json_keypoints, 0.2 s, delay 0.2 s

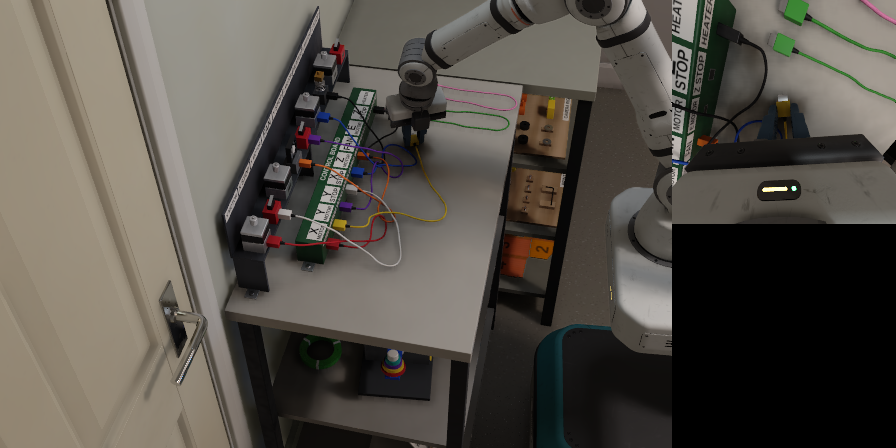R 567 -164 21, 6 -16 -98, -93 -36 0, 18. Base. Camera 438 1260 1314, 14 -66 -73, -99 -15 -6
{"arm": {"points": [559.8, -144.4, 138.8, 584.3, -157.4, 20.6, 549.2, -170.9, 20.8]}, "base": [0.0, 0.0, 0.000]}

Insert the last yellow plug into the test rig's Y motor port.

{"arm": {"points": [552.6, -132.1, 215.0, 572.1, -145.8, 97.0, 555.1, -156.4, 97.1]}}
